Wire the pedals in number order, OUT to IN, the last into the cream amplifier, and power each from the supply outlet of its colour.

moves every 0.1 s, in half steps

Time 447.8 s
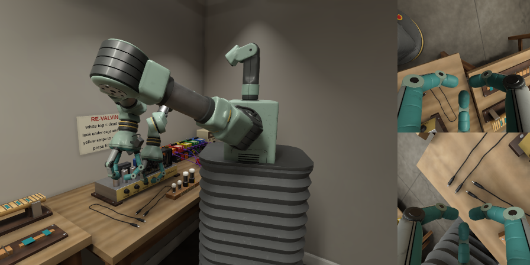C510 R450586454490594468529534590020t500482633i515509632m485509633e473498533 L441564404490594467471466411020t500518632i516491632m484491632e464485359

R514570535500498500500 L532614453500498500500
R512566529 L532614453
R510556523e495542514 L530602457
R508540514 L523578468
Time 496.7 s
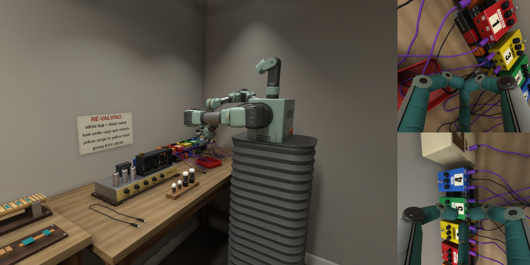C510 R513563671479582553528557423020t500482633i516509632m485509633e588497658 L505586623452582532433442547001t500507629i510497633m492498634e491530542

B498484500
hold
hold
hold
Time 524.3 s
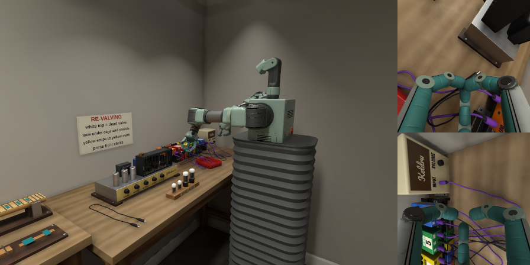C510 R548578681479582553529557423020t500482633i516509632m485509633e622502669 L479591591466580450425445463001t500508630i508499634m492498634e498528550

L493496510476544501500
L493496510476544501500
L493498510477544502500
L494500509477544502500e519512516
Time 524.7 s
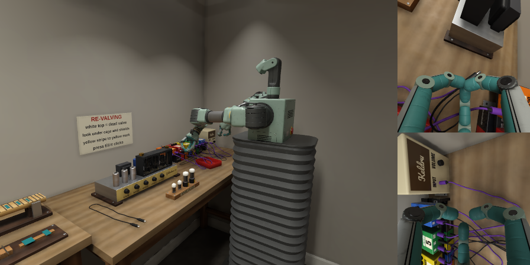C510 R548578681479582553529557423020t500482633i516509632m485509633e622502669 L477591593453573450419441491001t500508630i508499634m492498634e501529554

L494500509476544501500
L494498509476544501500
L494498509477544500500
L495498506478544501500e504512505
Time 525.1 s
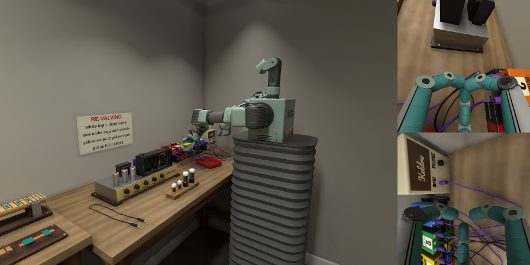C510 R548578681479582553529557423020t500482633i516509632m485509633e622502669 L476591595441566453421442519001t500508630i508499634m492498634e503530556

L494496505478544501500e499506498
L492496503478544501500
L494496502478544501500
L496498501481544502500
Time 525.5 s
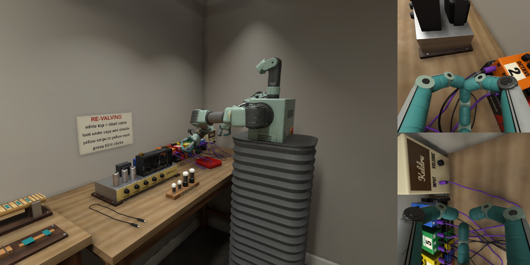C510 R548578681479582553529557423020t500482633i516509632m485509633e622502669 L474591597430560462429446545001t500508630i508499634m492498634e502531554

L496498501481546502500e482512479
L496498501481546502500e480504477
L496498501483546500500
L493502500486542501500
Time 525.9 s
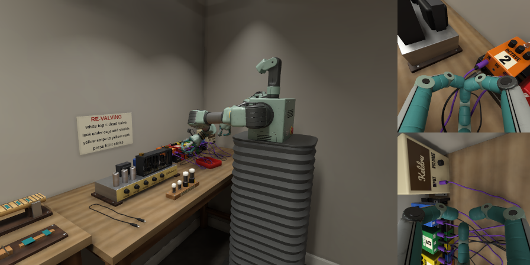C510 R548578681479582553529557423020t500482633i516509632m485509633e622502669 L473591598421556475444451567001t500508630i508499634m492498634e498531551

L488508504488538501500
L483518508491530502500
L477526512493524500500
L475532514496516501500
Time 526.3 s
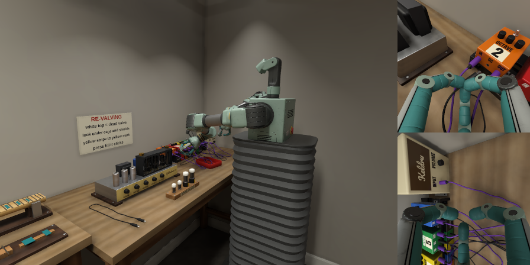C510 R548578681479582553529557423020t500482633i516509632m485509633e622502669 L470594600418555486456455578001t500508630i508499634m492498634e496536547

L474534515
L478528511498506501500
L485520506
hold
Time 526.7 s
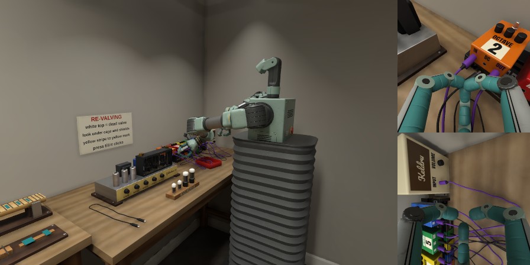C510 R548578681479582553529557423020t500482633i516509632m485509633e622502669 L466599602417555488459456580001t500508630i508499634m492498634e496541546

L497504500
hold
L500498497
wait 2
L493498498503498500500
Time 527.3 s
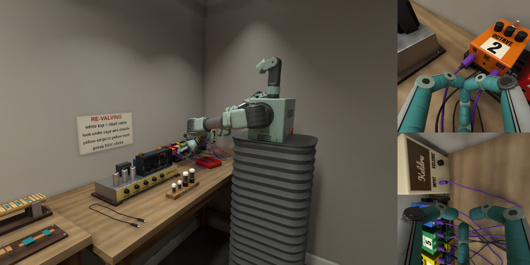C510 R548578681479582553529557423020t500482633i516509632m485509633e622502669 L466599603417555488459456580001t500508630i508499634m492498634e497542546

L486500501
L480502503504496502500
L481502504
L487500502502498503500
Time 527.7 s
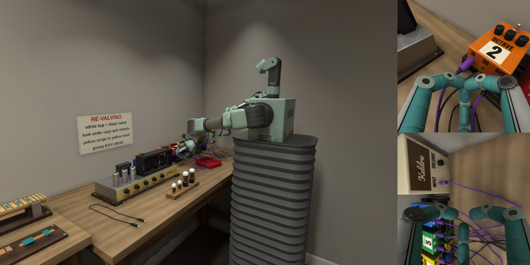C510 R548578681479582553529557423020t500482633i516509632m485509633e622502669 L463600604417554488458454578001t500508630i508499634m492498634e497542546

hold
hold
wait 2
L497498500
L492498503500498500500
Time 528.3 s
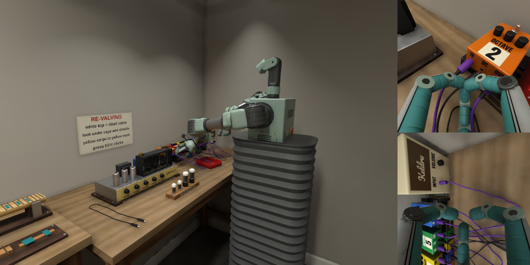C510 R548578681479582553529557423020t500482633i516509632m485509633e622502669 L462600604416554488459453578001t500508630i508499634m492498634e497543547

L489498506
L489496506
hold
hold
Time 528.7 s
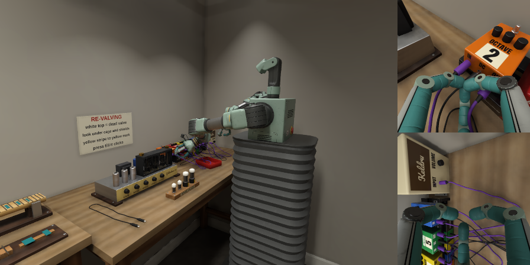C510 R548578681479582553529557423020t500482633i516509632m485509633e622502669 L460600605417554487458454578000t500508630i508498634m492497634e498543548

hold
hold
L499488506t500490492i476511477m523511478
L501482512t500489492i475512476m524512477
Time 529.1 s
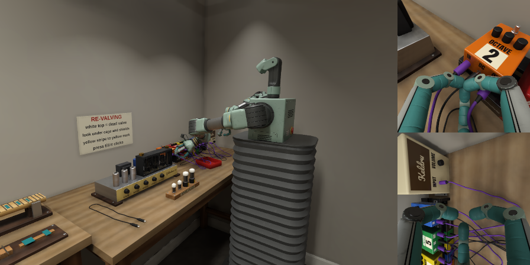C510 R548578681479582553529557423020t500482633i516509632m485509633e622502669 L460600605417554487458454578000t500508629i508498634m492497634e499543548

L498482514
L491484514t500489492
L484486515i474513475m524513476
L480486517t500489492m525513476
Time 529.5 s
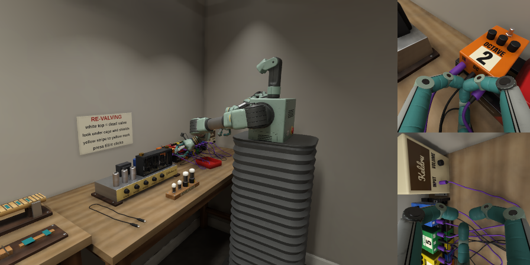C510 R548578681479582553529557423020t500482633i516509632m485509633e622502669 L460599607417554486457454578000t500507630i508497635m492497634e500542550

Lt500489491
L486490511
Lt500490491i473515474m525515475
hold
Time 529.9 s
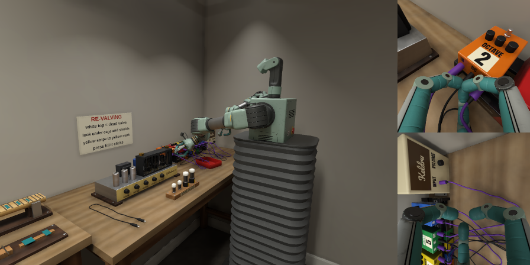C510 R548578681479582553529557423020t500482633i516509632m485509633e622502669 L460599608417554486457454578000t500505630i508495635m492495635e501542550

hold
L490494503
L493494500
L498496497
L501496494t500490491m525515475
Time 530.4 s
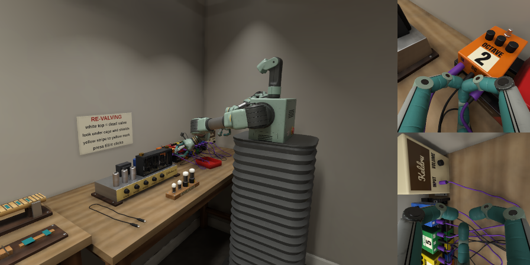C510 R548578681479582553529557423020t500482633i516509632m485509633e622502669 L460599608417554487458454578000t500505630i508496635m492495635e501543550

L505496494
L507496492
hold
Lt500488490
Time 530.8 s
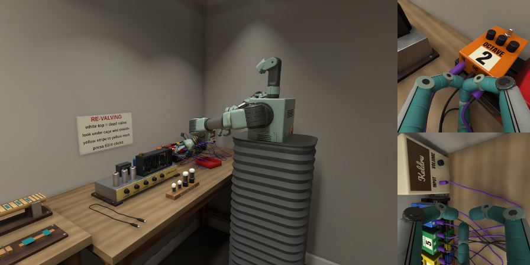C510 R548578681480582553529557423020t500482633i516509632m485509633e622502670 L460599607417554487458454578000t500507631i508498636m492497635e499542549

hold
Lm526513474
hold
Li472513473
Re490494497
Re485476494
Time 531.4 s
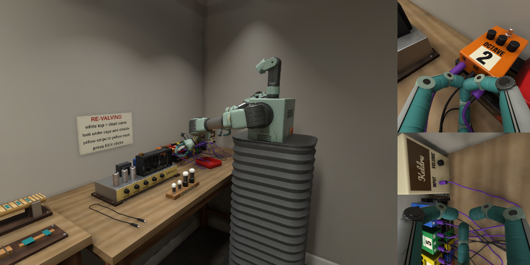C510 R548578681479582553529557423020t500482633i516509632m485509633e622502669 L460599607417554487458454578000t500507631i508498636m492498636e499542549

Re476458488 Li472513472
Re471448484
Re470448483 Lm526513473
Re474458485
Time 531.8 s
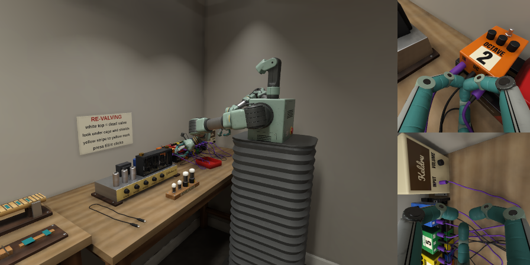C510 R548578681479582553529557423020t500482633i516509632m485509633e619494667 L460599607417554487458454578000t500507631i508498636m492498636e499543549

hold
hold
hold
hold
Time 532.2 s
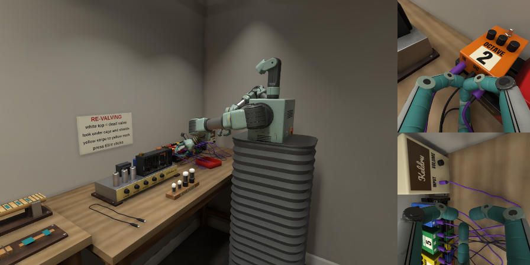C510 R548578681479582553529557423020t500482633i516509632m485509633e617491666 L460599607417554487458454578000t500507631i508498636m492498636e499543549

R509496508e513516508
R518496521e535534514 L503498498t500489491i476511477m522511478
R532498543e562556519 L505498496t500498497i489503488m510504489
R543498558e579568518 L506498495t500507500i502496495m497496495
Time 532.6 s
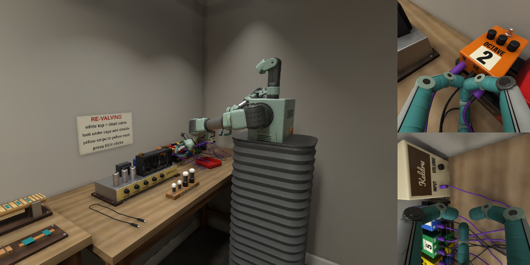C510 R551578686479582553529557423020t500482633i516509632m485509633e622495668 L460599607417554487458454578001t500508631i508498635m492498635e499543549

R542498559e575564514 L510498493t500508501i506493497m494494497
R536496548e559554508 L514496489t500503502i502495498m498495498
R522496523500504500500e526538505 L513496488t500506502i507494500m492494501
R511496502500510500500e502518503 L510492487i504497500m493495500
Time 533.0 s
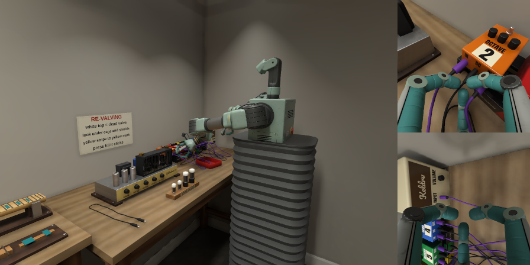C510 R555578692479582553529557423020t500482633i516509632m485509633e633504669 L462599606417554487458453578015t500515633i513492632m487491632e499543548

R499496498500500500500 L499498498m494497500
L498498501i501500501m499500501
hold
hold
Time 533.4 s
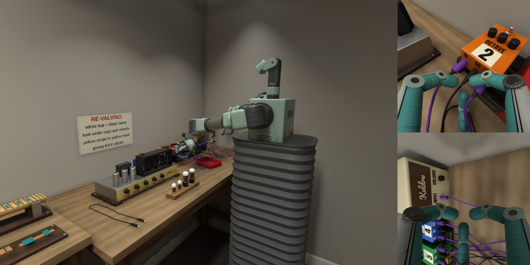C510 R555578693479582553529557423020t500482633i516509632m485509633e633504669 L462599607417554487458454578021t500518633i515491633m484490633e499543549

Lm501501500
R500496493
R495496486 L502494493
R485494476e477504502 L507492492
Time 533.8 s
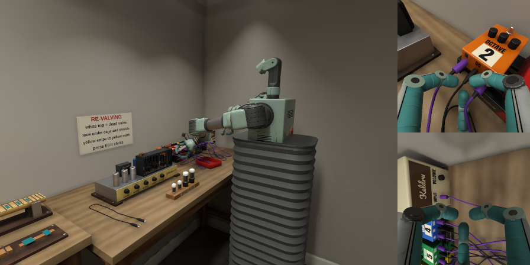C510 R555578692479582553529557423020t500482633i516509632m485509633e633503669 L462599606417554487458454578020t500518633i515491633m484491633e499543549

R471492462e464510505 L513486488
R462488449e452518506 L519480486
R454486439e444516505 L527468480
R453486438e440512503 L532456476
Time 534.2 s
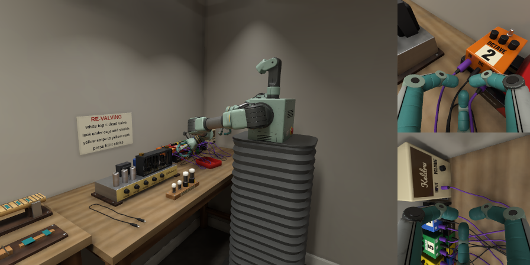C510 R549577684480582553529557423020t500482633i516509632m485509633e627505670 L465596604417554487458453578020t500518633i515491633m484491633e498541547

R461488444 L534446475500498500500
R470488457 L534442475502494499500
R482482473 L529446478502486496500
R492470486 L526454481502476493500e512446526
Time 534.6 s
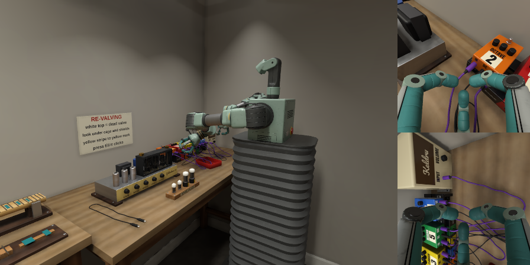C510 R544575678480582553529557423020t500482633i516509632m485509633e619505670 L470587601418555484454453576020t500518633i515491633m484491633e495534547

R498450494 L516466485503466490500e522446533
R499430496 L512476489504458489500e530456537
R500416497 L507484490506454488500e534470539
R499412496 L506488491509452488500e534484535
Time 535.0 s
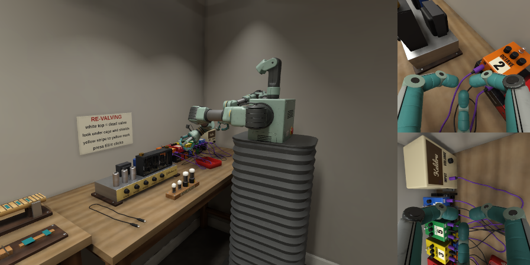C510 R544564678479582553529557423020t500482633i516509632m485509633e620500669 L472584599427560468436455562020t500518633i515491633m484491633e499526552

R501424494 L503490490510452487500
R501442494 L503488490512452489500
R502466496 L504488489512452489500
R500482497 L504490489511452492500
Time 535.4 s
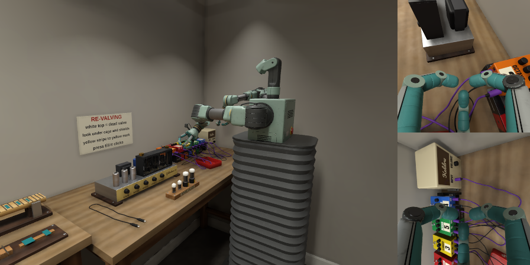C510 R544556678479582553529557423020t500482633i516509632m485509633e622495668 L473583597442567453419456539020t500518633i515491633m484491633e503523556

L506490488511452492500
L506492485512452493500
L507490482514452492500
L508490481515452494500
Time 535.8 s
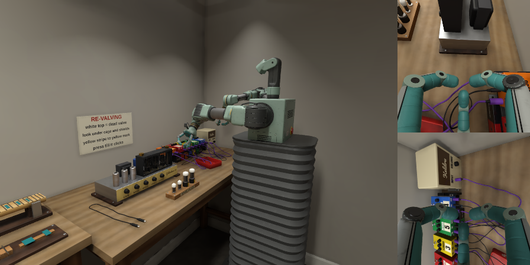C510 R544556678479582553529557423020t500482633i516509632m485509633e622495667 L474582596459572445410458513020t500518633i515491633m484491633e507522559

L507490480514452495500
L507492480515452496500
L507492480515452496500
L508492481516452498500
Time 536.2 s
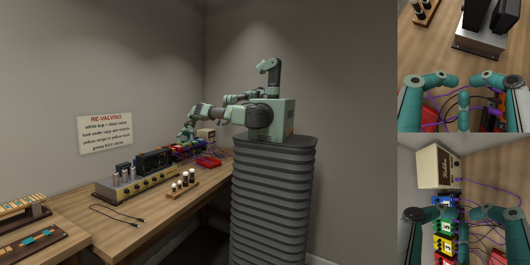C510 R543555678479582553529557423020t500482633i516509632m485509633e622495667 L476582593476578442409461484020t500518633i515491633m484491633e507521560

L509492478514452499500
L509492478516452501500
L509492478514452502500
L509490478514452502500
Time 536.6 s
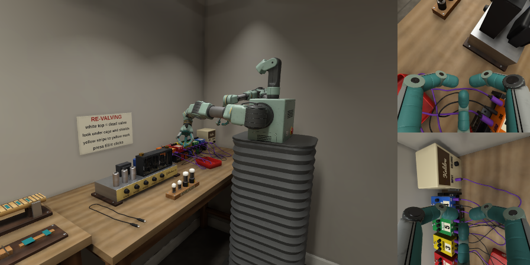C510 R543555678479582553529557423020t500482633i516509632m485509633e622495667 L477581591491582444418462458020t500518633i515491633m484491633e504519557

L509492478514452502500
L509490478515452504500
L507490480514452505500
L507486482515452506500
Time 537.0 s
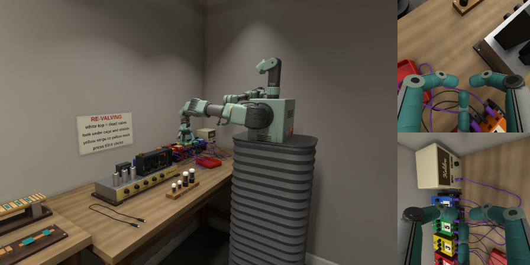C510 R543556678479582553529557423020t500482633i516509632m485509633e622495667 L479580588504587450433465434020t500518633i515491633m484491633e499515552

L506486485513452508500
L506482488513452508500e473488470
L503482490513452508500e473494468
L501482492512452509500e474502465
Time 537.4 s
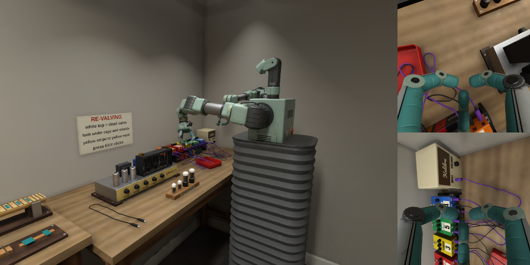C510 R544555678479582553529557423020t500482633i516509632m485509633e622495667 L479578587512590459455468416020t500518633i515491633m484491633e494512545

L500480490510452510500e476496468
L502480489510452510500e478486467
L504480485508452511500
L507478482510452513500
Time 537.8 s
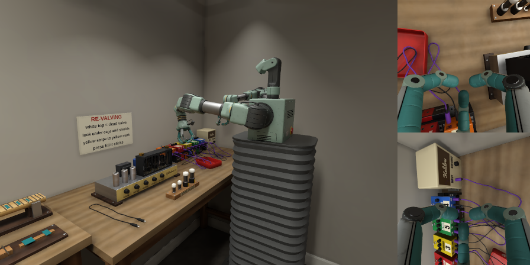C510 R543555678479582553529557423020t500482633i516509632m485509633e622495667 L479575586516593468482471406020t500518633i515491633m484491633e489509539

L510480477507452512500
L512478473507452512500
L516478468507452512500
L518474467505452514500
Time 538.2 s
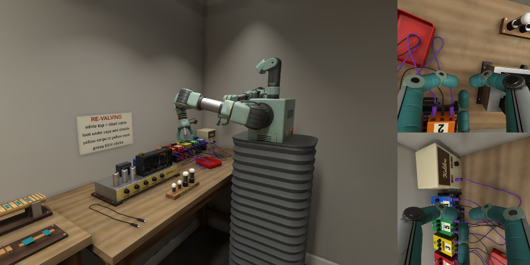C510 R544556678479582553529557423020t500482633i516509632m485509633e622495667 L482572583517596476510474404020t500518633i515491633m484491633e485503530

L521474464504452515500
L521472462502452513500
L525468456502452513500
L527462450501452514500
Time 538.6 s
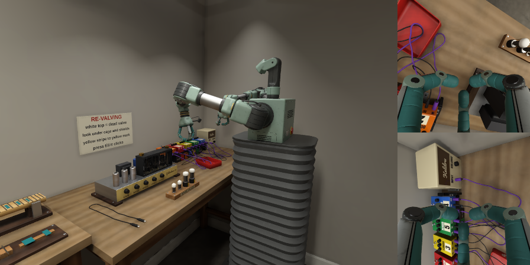C510 R544556678479582553529557423020t500482633i516509632m485509633e622495667 L485568577515597482537477410020t500518633i515491633m484491633e484495520

L531456442499452516500
L536452435498454514500
L537450432498458511500
L538452434497462510500
